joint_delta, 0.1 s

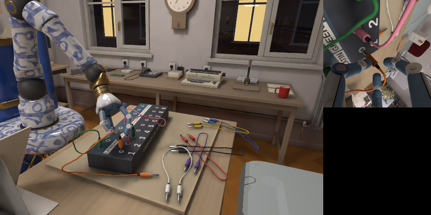R joints 32 16 46 130 -99 36 120, 554 -25 136, 66 -32 -68, 61 -30 73, 28, tips 0 -20 146, 20 11 146, -20 11 147. Torso joints 508. Base. Camera 983 -508 478, -45 81 -36, 87 49 1

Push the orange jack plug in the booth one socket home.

R500500500500500500500499t500500500i500500499m500500499 B500500500
